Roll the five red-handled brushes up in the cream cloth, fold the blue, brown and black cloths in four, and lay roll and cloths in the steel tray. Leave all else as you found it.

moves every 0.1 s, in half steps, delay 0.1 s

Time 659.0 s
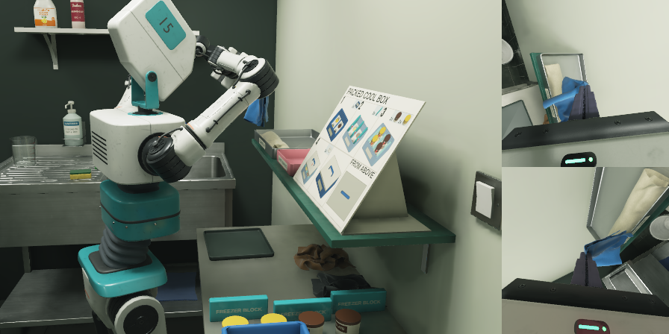C514 R512533682551542575444582492003e506516562 L511534703581557517556418508002e395532714

R545504519501500487500 L545506521501500487500
R554504521501500485500 L552506522501500485500
R556504523501500485500 L556504523501500485500
R558506523501502485500 L558502525501500485500
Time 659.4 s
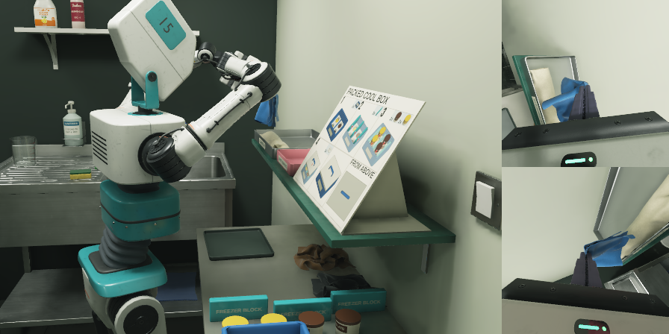C514 R522534686555536576452587493003e508519564 L521535707586549517548413507002e398535715

R560506524503502485500 L561504526503500485500
R560508524503500485500 L561506526503500485500
R557506521501500485500 L558506523501500485500e524510499
R555508517501500487500 L553506518501500485500
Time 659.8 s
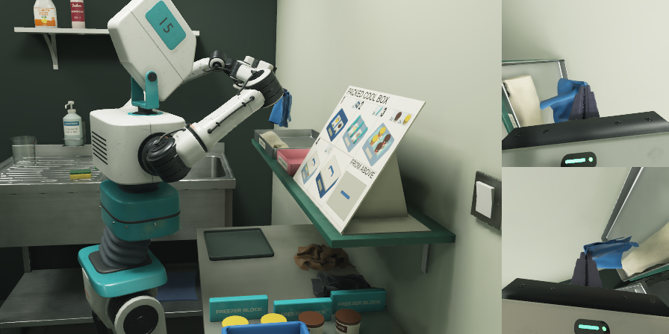C514 R535536691559529576461592495003e510523567 L534536713590540518539408505002e404538715

R550510514501500487500 L548508516503500485500
R550514512501500487500 L550514514501500487500
R550520512501502487500e506518509 L550518514501500487500
R550524512502502489500e508520509 L550522514501500487500
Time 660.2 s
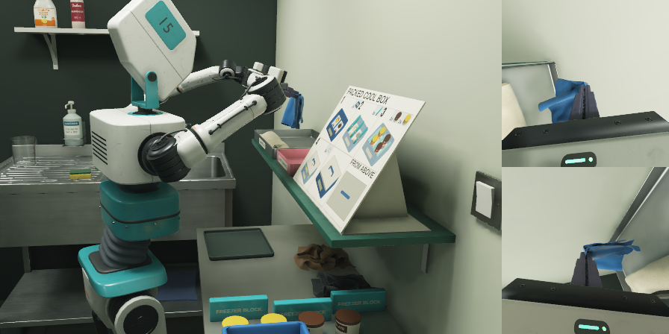C514 R546538695561523576470595495003e512528569 L545538716594531518530405504002e410540714

R548526513502500489500e510524510 L548526514501498487500
R548528513502500489500 L546526513502498489500
R545528509502500489500 L543526511502500489500
R539524508502500489500 L539524510501500487500
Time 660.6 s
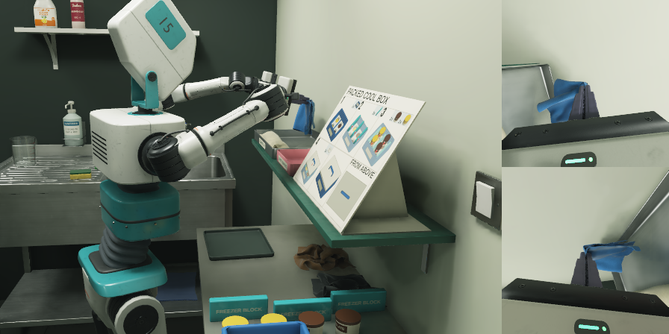C514 R556544698563517576478597497003e514533571 L555544719596522519522403503002e417545714

R532520506501500487500 L531518510501500487500
R524514505502500489500 L522512506502500489500
R513506501 L511506504501500494500
R502502500500500498500
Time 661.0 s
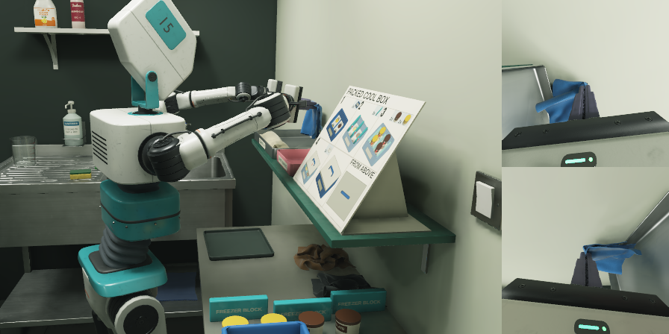C514 R563548699564511576485599498003e516538572 L562548720597515518515401502002e422550713

hold
hold
hold
hold
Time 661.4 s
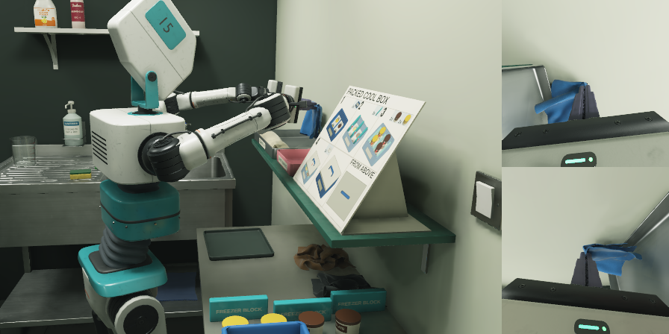C514 R562548699564511576486599498003e516539573 L562548720597514518514401502002e422551713

hold
hold
hold
hold
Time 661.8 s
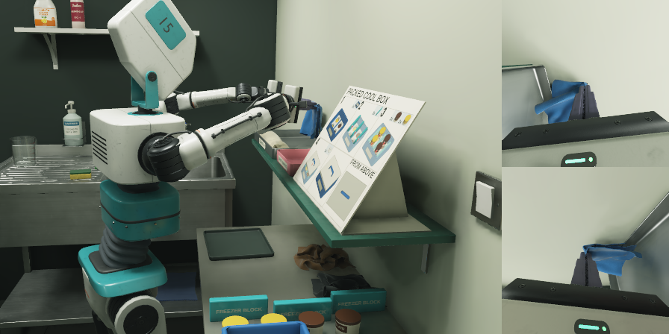C514 R562548699564511576486599498003e516539573 L562548720597514518514401502002e422551713

hold
hold
hold
hold
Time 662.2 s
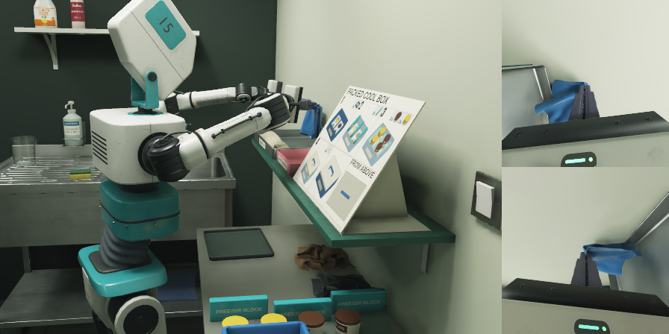C514 R562548699564511576486599498003e516539573 L562548720597514518514401502002e422551713

hold
hold
hold
R509510502 L509510504
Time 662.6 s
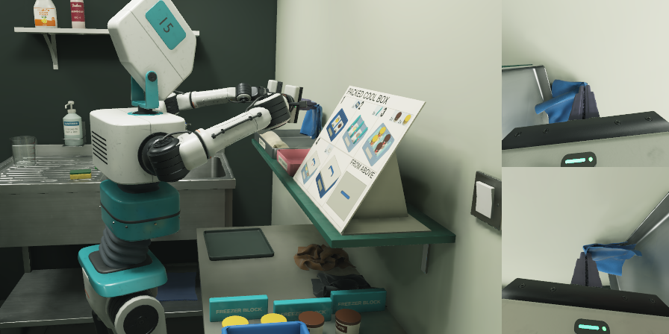C514 R562548699564511576486599498003e516539573 L562548720597514518514401502002e422551713

R518518507500502502500 L518518507498500502500
R522524508501502504500 L520526508499500504500
R517526505499500506500 L516526507499498504500
R509524502499500506500 L509524504499498506500
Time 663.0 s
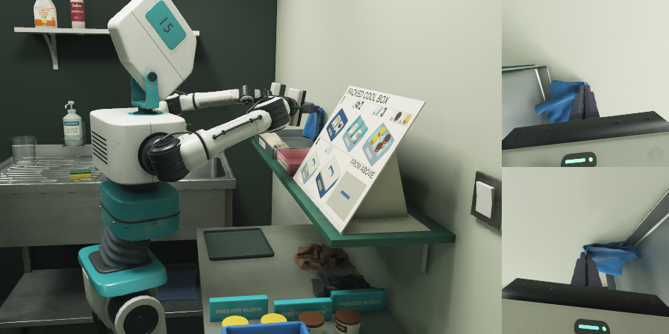C514 R566552701564512576483599498003e516541574 L565552722597517518517401502002e425551712

R502522500500500508500 L502520502500500508500
R498522500498500509500 L498520500500500508500e501484496
R498520498498500509500 L498520500498500509500e501484496
R500514498498500509500 L500514500498500511500e503486493
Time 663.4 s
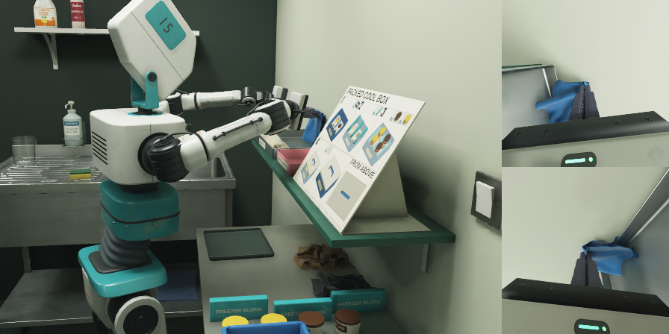C514 R566557701563517576478597497003e516543575 L566557722596522518522403503002e426550711

R500510498500500510500 L498512500498500511500
R494506499500500510500 L494508499500500508500
R487502499498500509500 L490504500500500508500
R481500498498500509500 L482500500498500511500
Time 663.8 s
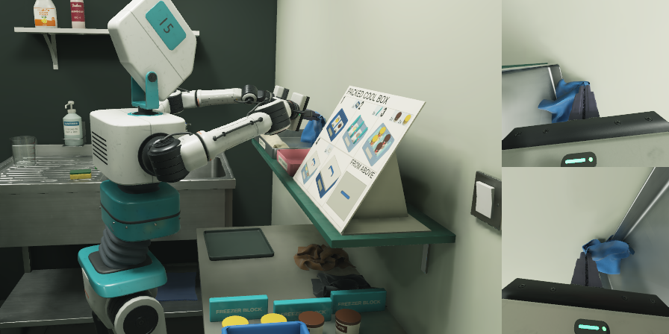C514 R566559701561522576470595496003e516543574 L565559722594529518529404504002e427548710

R474500495498500509500e495480497 L475500497498500511500
R472500494498502509500 L471500496500500508500
R469500496498502511500 L467502497500498508500
R471500496500500510500 L469502498498500511500
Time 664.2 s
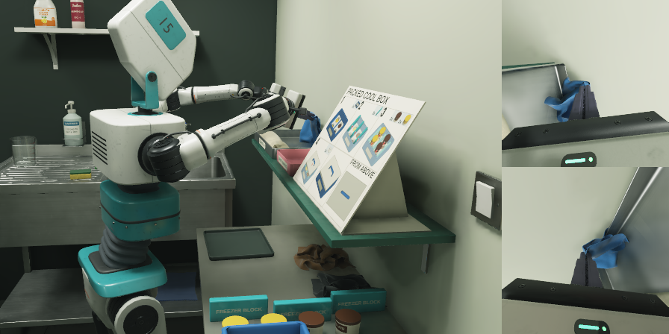C514 R560559700560527576464593495003e515540574 L559559721592536518535407505002e424545711

R471500496500500508500 L473502498498500511500
R476502495498500509500 L474502495498500511500
R477502497498500511500 L475502497500500508500
R477500497498500511500 L477500499500500508500
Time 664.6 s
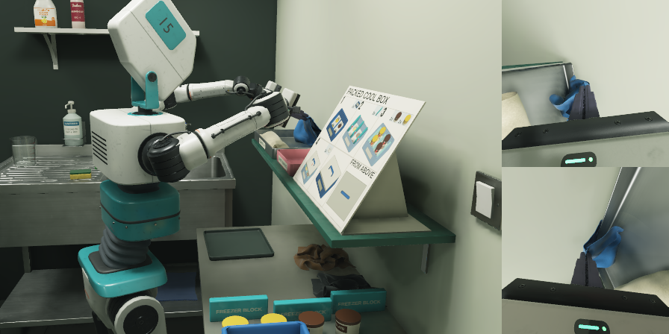C514 R554559699558531575458591494003e515538573 L553560720589543517542410506002e420544712

R477502497498500509500 L477502499498500511500
R479502496498500509500 L477502497498500511500
R481502496500500508500 L479502496500500508500
R481500498500500508500 L481502498500500508500
